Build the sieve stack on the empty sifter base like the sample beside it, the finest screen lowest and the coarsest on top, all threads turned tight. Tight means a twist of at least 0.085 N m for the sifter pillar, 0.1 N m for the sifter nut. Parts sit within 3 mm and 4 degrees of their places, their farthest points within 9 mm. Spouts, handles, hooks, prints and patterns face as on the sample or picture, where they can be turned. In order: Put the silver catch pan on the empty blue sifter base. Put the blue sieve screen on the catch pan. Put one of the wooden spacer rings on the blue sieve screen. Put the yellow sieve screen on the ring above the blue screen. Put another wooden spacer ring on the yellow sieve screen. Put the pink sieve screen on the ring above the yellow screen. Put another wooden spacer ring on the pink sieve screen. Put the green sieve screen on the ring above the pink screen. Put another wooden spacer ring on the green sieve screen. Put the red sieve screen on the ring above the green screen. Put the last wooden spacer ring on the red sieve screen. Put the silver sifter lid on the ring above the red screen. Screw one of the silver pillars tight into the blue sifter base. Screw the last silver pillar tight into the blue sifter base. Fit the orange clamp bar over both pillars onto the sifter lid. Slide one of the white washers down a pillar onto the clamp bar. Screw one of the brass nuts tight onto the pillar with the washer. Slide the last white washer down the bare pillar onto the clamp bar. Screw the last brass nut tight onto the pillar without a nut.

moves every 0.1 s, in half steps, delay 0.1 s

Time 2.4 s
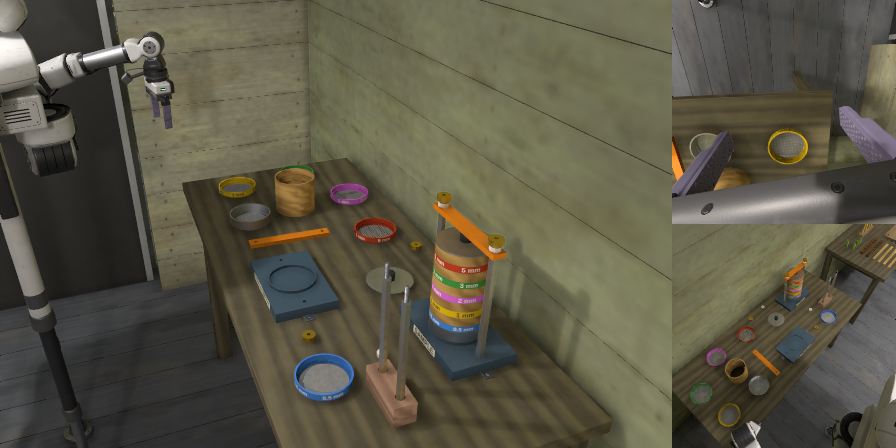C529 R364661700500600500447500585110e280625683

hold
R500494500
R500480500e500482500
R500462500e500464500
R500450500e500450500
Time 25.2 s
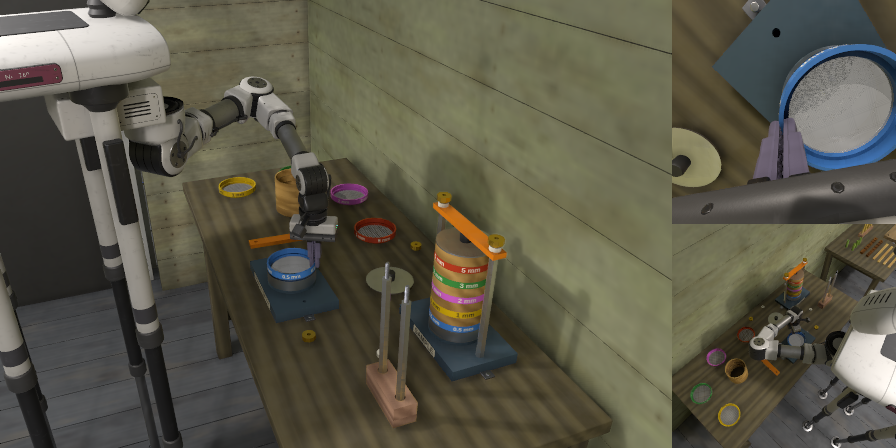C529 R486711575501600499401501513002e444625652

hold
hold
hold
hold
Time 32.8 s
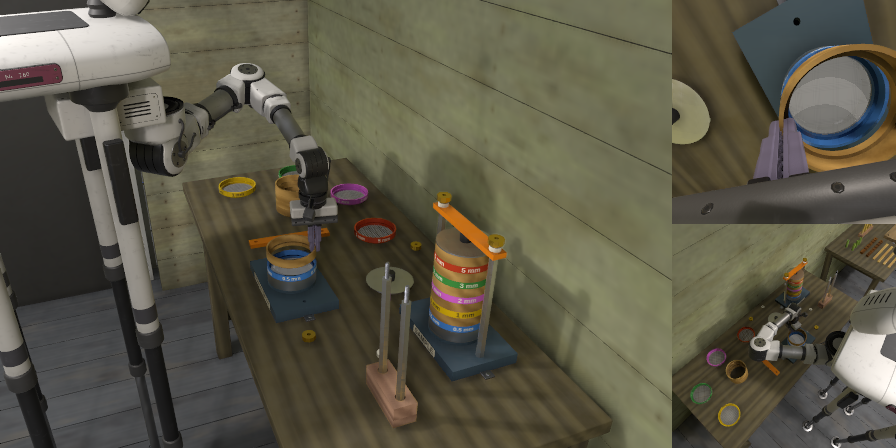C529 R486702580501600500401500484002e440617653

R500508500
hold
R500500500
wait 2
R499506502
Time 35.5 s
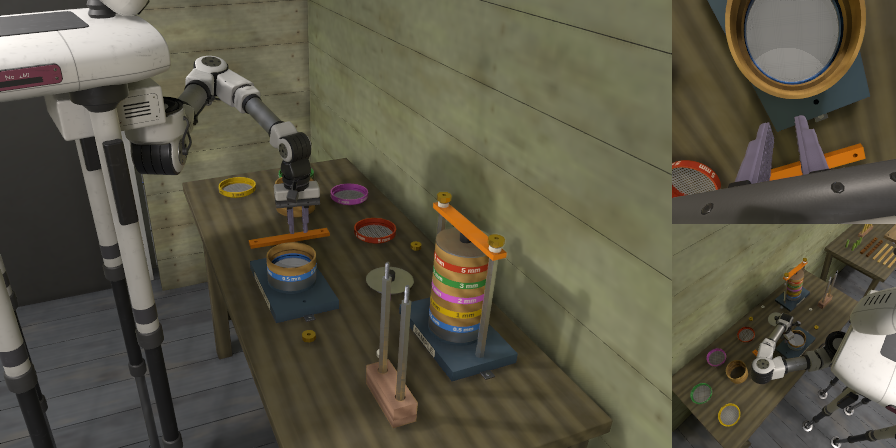C529 R473700601500600499402500481024e411613661

R444512603502496501500
R446514603502496501500
R448514604500494502500
R449514606
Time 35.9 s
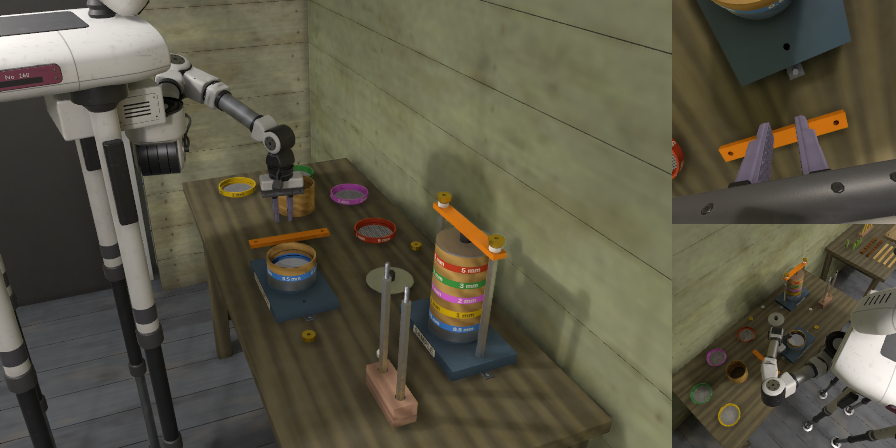C529 R461702622500600500403500478024e386612660

R451512608500496500500
R455512607502496500500
R457512608502494500500
R457514608
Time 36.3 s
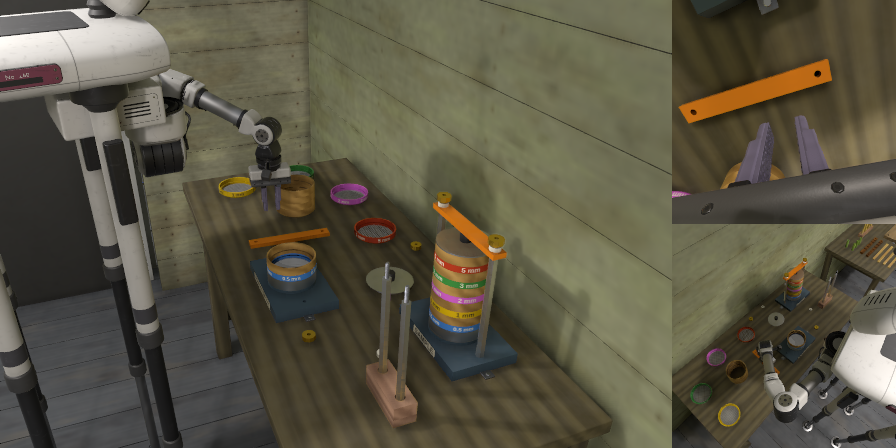C529 R451705643500600499403500475024e368612656

R460514610500496500500
R462512611500494500500
R466512611
R467512612502496500500
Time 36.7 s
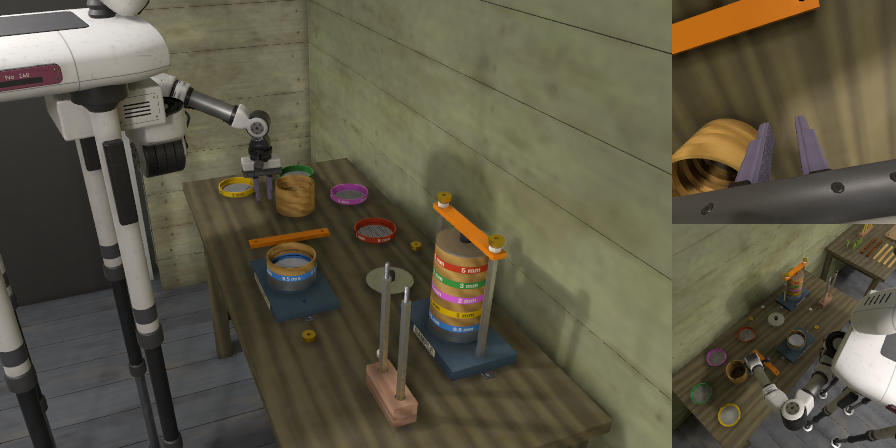C529 R443708665500600499404500471024e360613653

R469512612502496500500
R471512614500494500500
R475512613
R475514615502496500500
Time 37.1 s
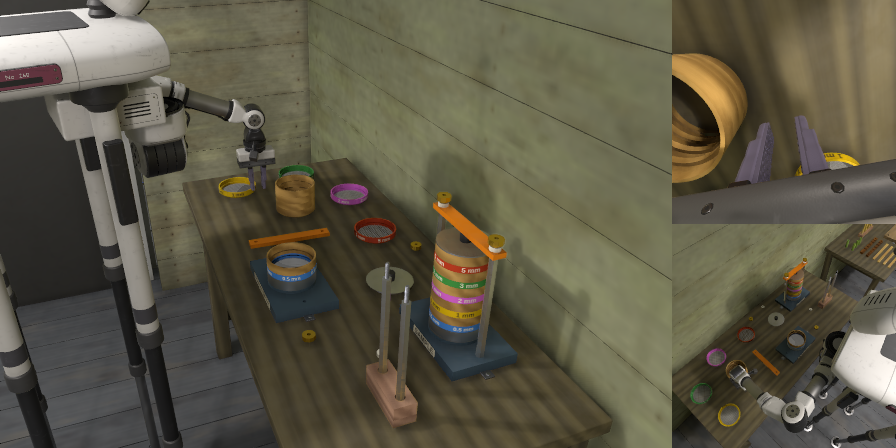C529 R436710688501600499405500468024e359618653

R475514615502496501500
R477512614502496501500
R478512610500496500500
R480516597502496500500
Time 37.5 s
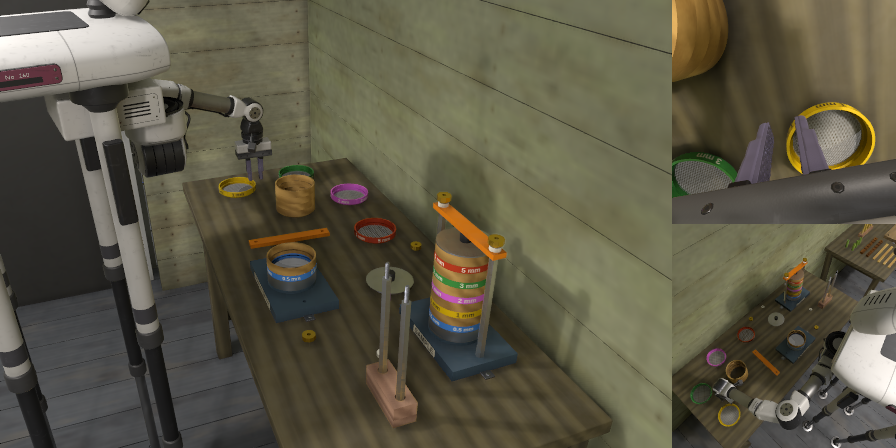C529 R430713711500600499406500466024e365624657

R487522569502496500500
R494528536
R499522513
hold
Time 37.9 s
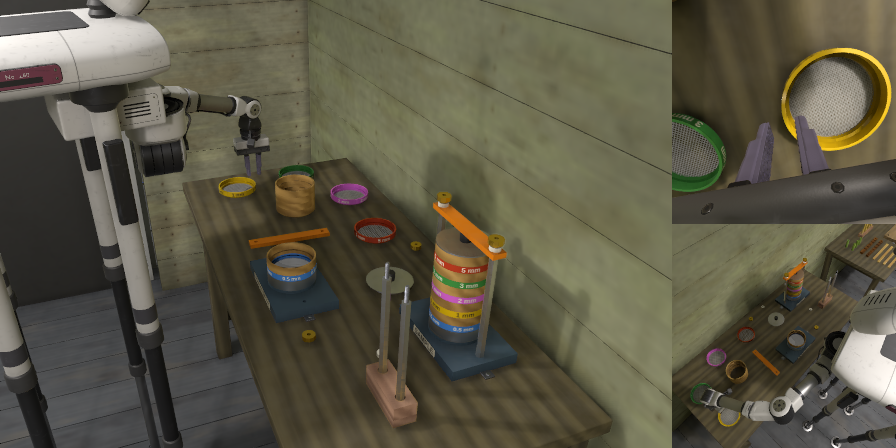C529 R427717725500600499407500464024e372630659

R500500500
hold
hold
R500508500
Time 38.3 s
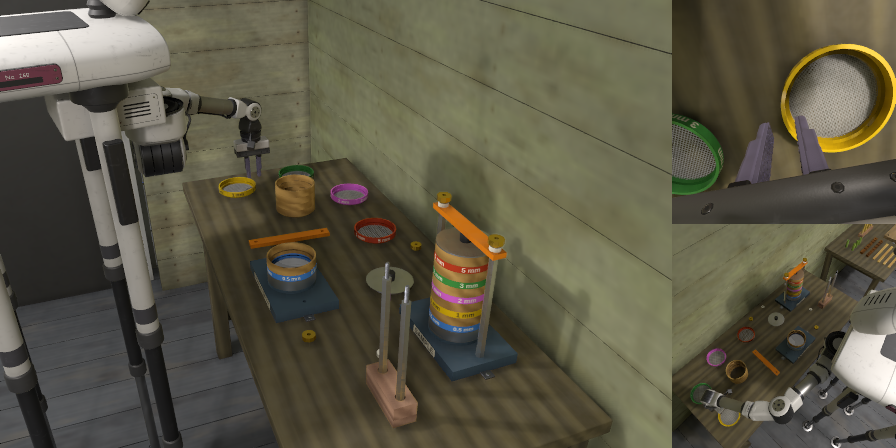C529 R427719725500600500407500464024e372631660

R500518498
R500528498
R500530498
R500528500
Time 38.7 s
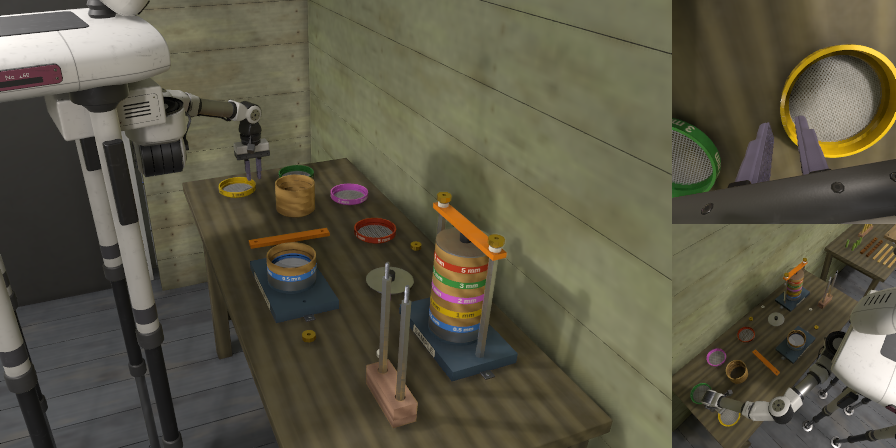C529 R427722725500600500407500464024e373633660

R500524500
R500514500
hold
R500500500
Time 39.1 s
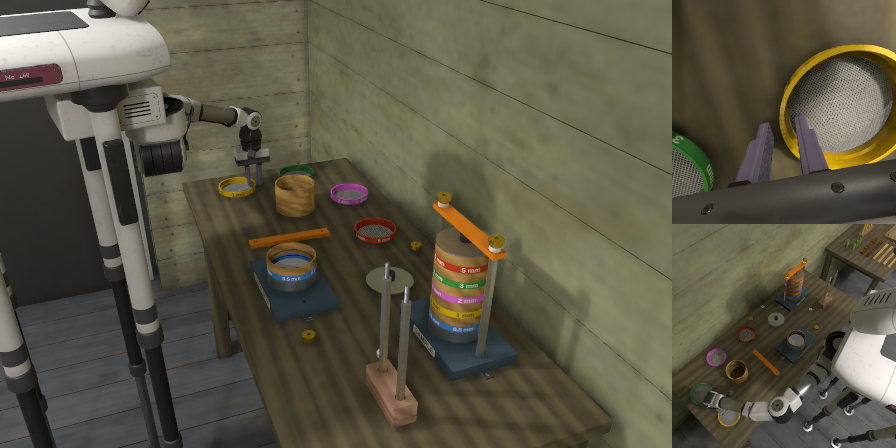C529 R427726725500600500407500464024e373636660

R500500500500500500476
hold
hold
hold
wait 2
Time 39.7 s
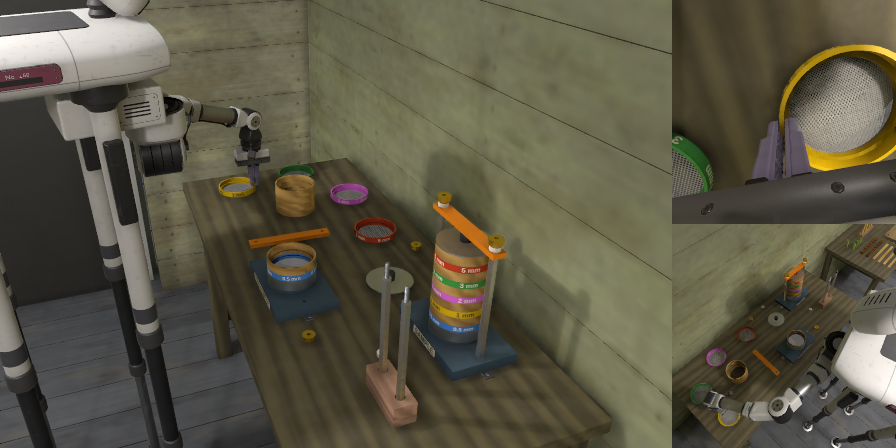C529 R427726725500600500407500464004e373636660

R500490500
R500474500
R503450487
R506430466
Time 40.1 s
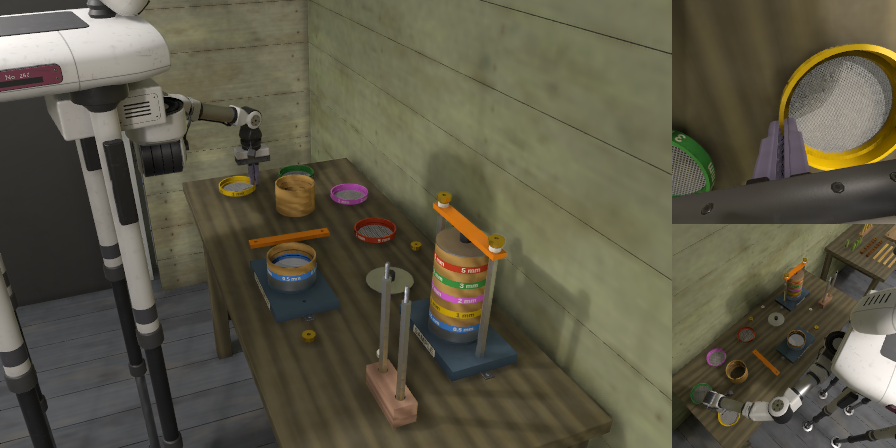C529 R427724725500600500407500464003e373634660

R512428438
R520448409498502500500
R524472390498504500500
R526482381
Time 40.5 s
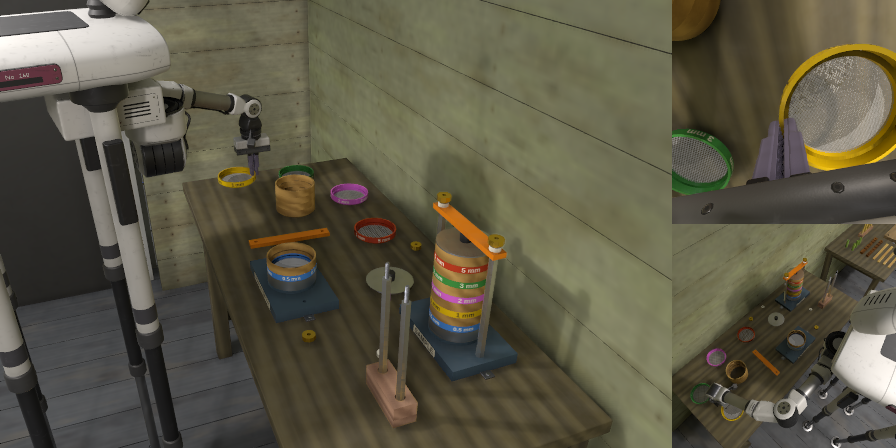C529 R429712714500600500407500464003e366624657

R526484381499504502500e467470481
R528484381e480472486
R528486383e487474489
R530486382498502500500
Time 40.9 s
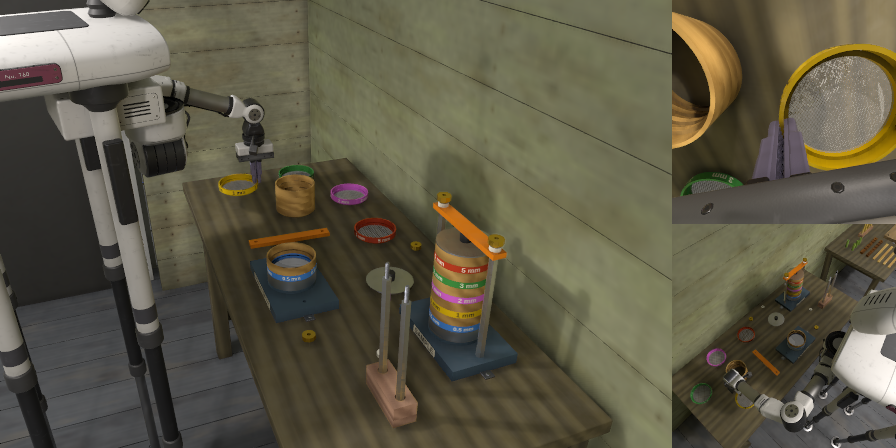C529 R435708690500600500406500466003e360617653

R534486383500504500500
R536484383
R539484384498504500500
R539484386
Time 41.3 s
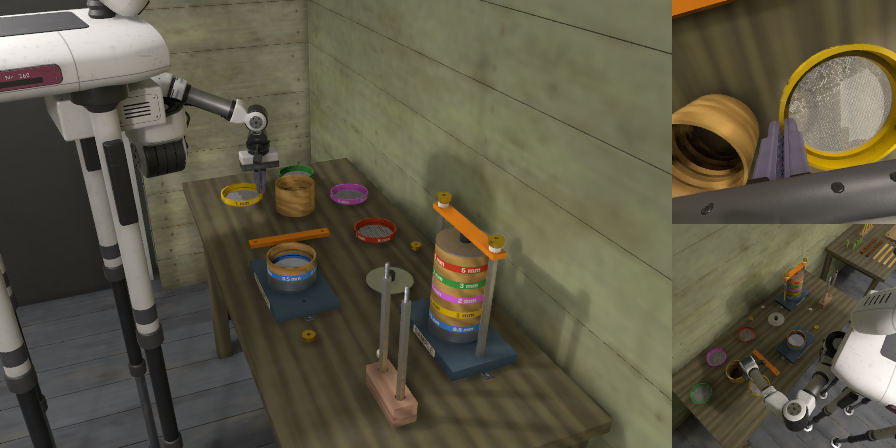C529 R442705667500600501405500468003e360612652

R542486388498502500500
R544486387500502500500
R548484388500504500500
R548484390
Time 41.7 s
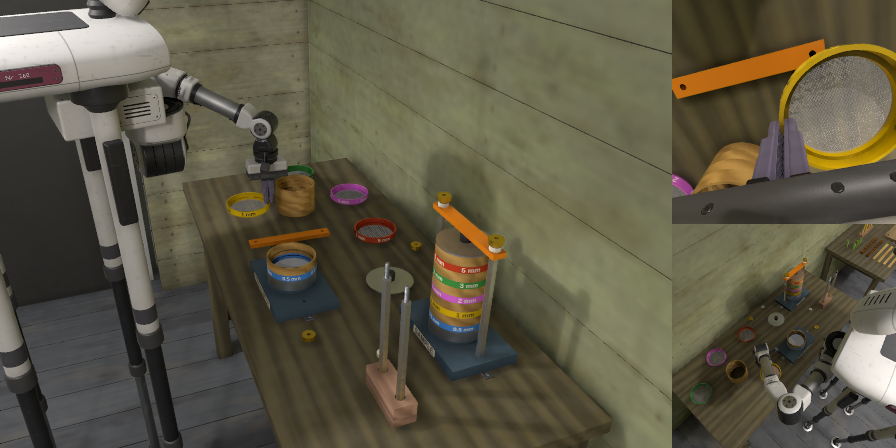C529 R450702644500600500405500469003e368608655

R551484392498502500500
R553484393498502500500
R555484393500504500500e609506518
R558484394
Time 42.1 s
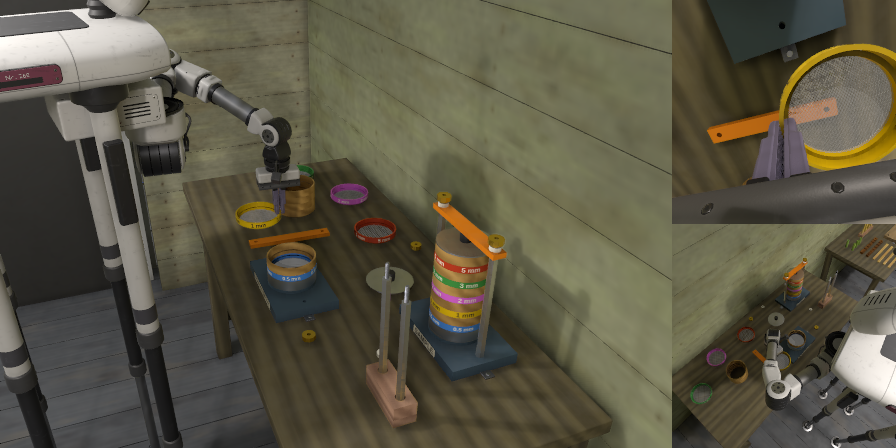C529 R461699623499600500404499471003e386607659

R560484396
R562484395498502500500
R560484396498504500500
R560484398498504499500
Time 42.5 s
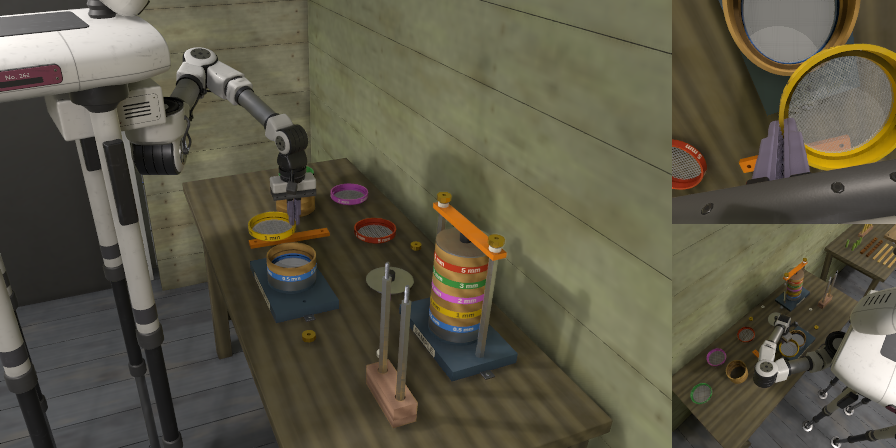C529 R473696602499600500404499473003e411608660

R552492408
R542504426
R526516455500502500500
R512518481
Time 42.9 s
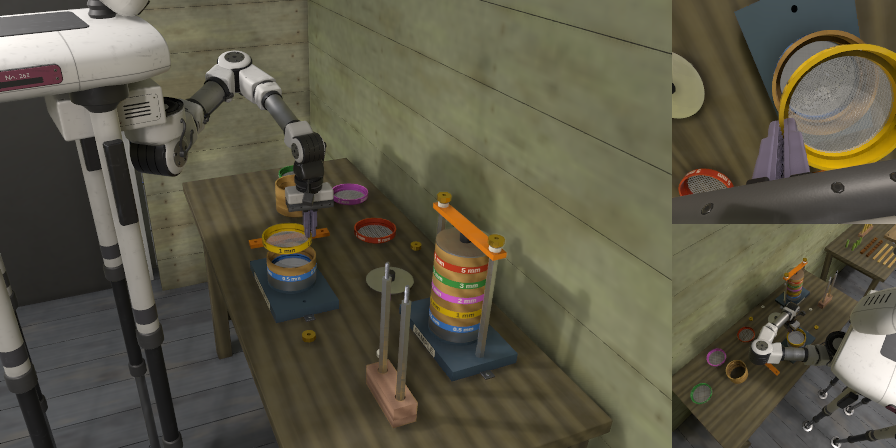C529 R484694583500600500403500474003e434609654

R503518497
R500514500
R500512500
hold
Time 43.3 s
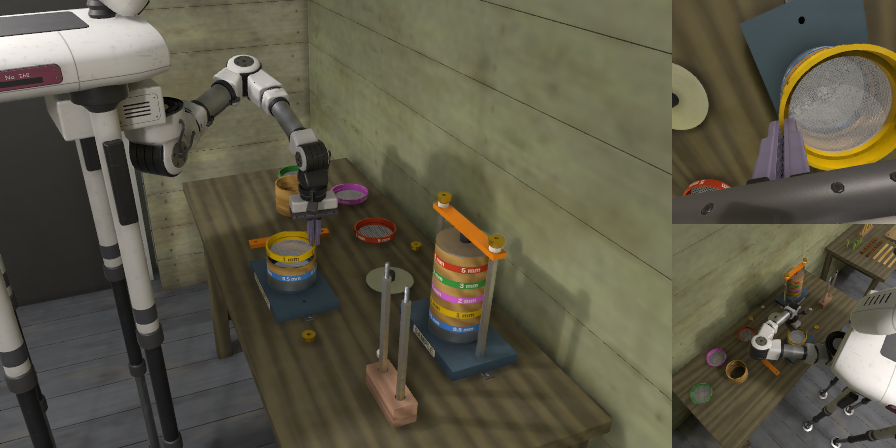C529 R485698581500600500403500475003e438611652

hold
hold
R499502502
R499508504
R499512502
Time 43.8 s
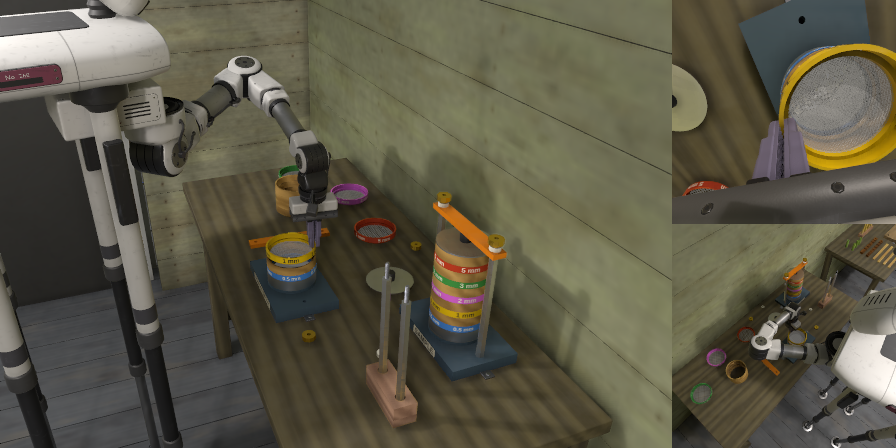C529 R485699581500600500403500475003e438612652

R500512502
R500510500
R500510500500500500517
R500508500
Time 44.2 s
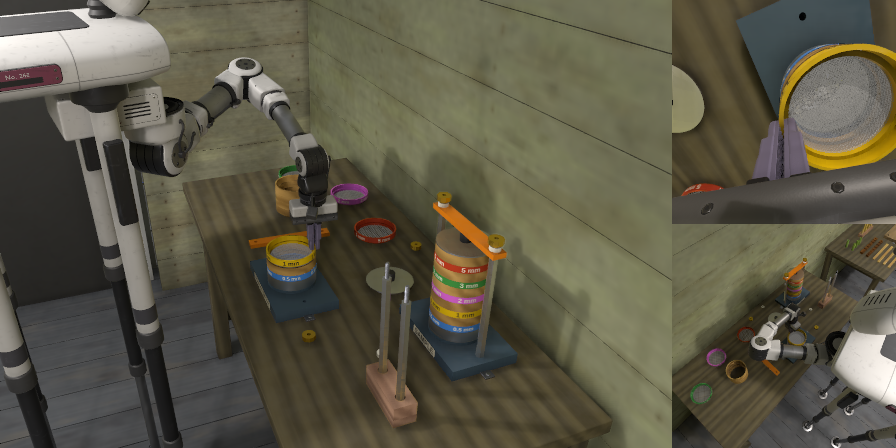C529 R485701581500600500403500475003e439613653

hold
hold
hold
hold
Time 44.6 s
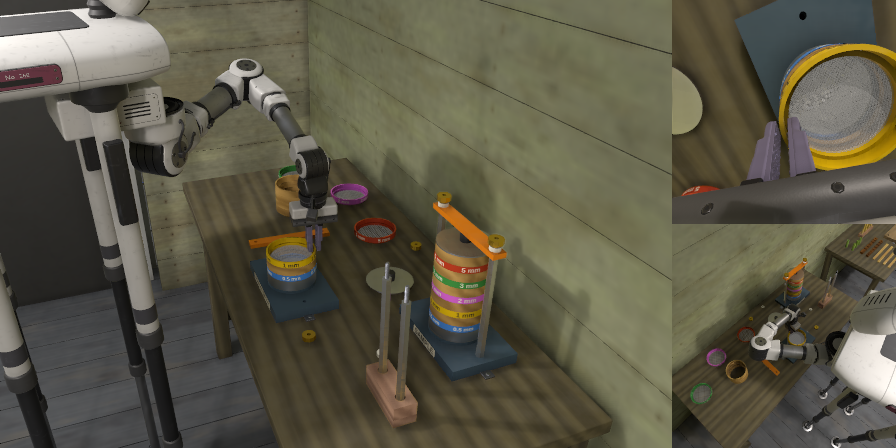C529 R485702581500600500403500475017e439613653

R500498500
R500486500
R499470502
R499456521
